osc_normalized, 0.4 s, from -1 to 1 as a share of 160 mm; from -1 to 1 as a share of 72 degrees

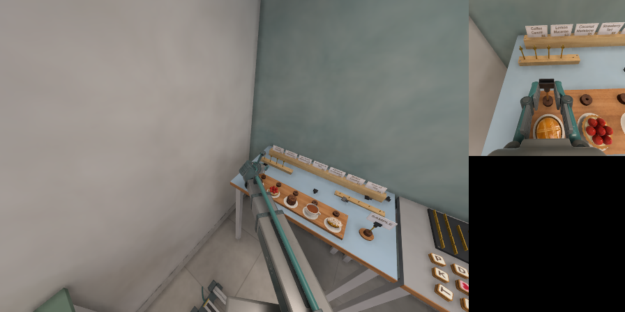R 793 89 130, 74 -44 -52, -51 -86 1, 25. Base. Camera 40 181 794, 78 10 -62, 13 -99 0

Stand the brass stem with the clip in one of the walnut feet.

[0.000, -0.002, -0.041, 0.000, 0.000, 0.000, 1.00, 0.000, 0.000, 0.000]
